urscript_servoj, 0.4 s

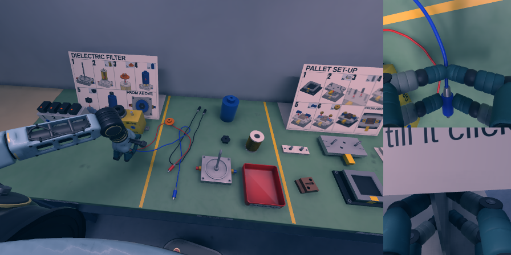R joints -51 11 65 123 150 46 18, 104 -747 309, 7 -100 -2, -85 -5 -52, 0, tips 19 -9 130, 19 4 131, -19 7 130, -19 -5 131. L joints 19 75 -46 116 56 -70 41, 396 352 67, 15 7 -99, -99 1 -15, 0, tips 19 5 110, 19 -7 110, -19 -12 108, -19 13 108. Torso joints 850. Base. Camera 123 20 664, 59 17 -79, 28 -96 0
servoj([-0.8890, 0.1878, 1.1400, 2.1532, 2.6185, 0.8097, 0.3099]) # right
rq_move(255) # right
set_thumb([0.019, -0.009, 0.130]) # right
set_index([0.019, 0.004, 0.131]) # right
set_middle([-0.019, 0.007, 0.130]) # right
set_ring([-0.019, -0.005, 0.131]) # right
servoj([0.3321, 1.3103, -0.7970, 2.0274, 0.9783, -1.2174, 0.7077]) # left
rq_move(255) # left
set_thumb([0.019, 0.005, 0.110]) # left
set_index([0.019, -0.007, 0.110]) # left
set_middle([-0.019, -0.012, 0.108]) # left
set_ring([-0.019, 0.013, 0.108]) # left
set_torso([0.850])
set_base([0.000, 0.000, 0.0000])

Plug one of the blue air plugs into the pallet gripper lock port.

servoj([-0.8841, 0.1844, 1.1408, 2.1545, 2.6129, 0.8066, 0.3163]) # right
set_thumb([0.019, 0.015, 0.116]) # right
set_index([0.019, -0.020, 0.116]) # right
set_middle([-0.019, -0.029, 0.101]) # right
set_ring([-0.018, 0.022, 0.113]) # right
servoj([0.3531, 1.3944, -0.8128, 1.8075, 1.1570, -1.1025, -0.1480]) # left
set_thumb([0.019, -0.002, 0.105]) # left
set_index([0.019, 0.003, 0.103]) # left
set_middle([-0.019, -0.006, 0.104]) # left
set_ring([-0.019, 0.007, 0.104]) # left
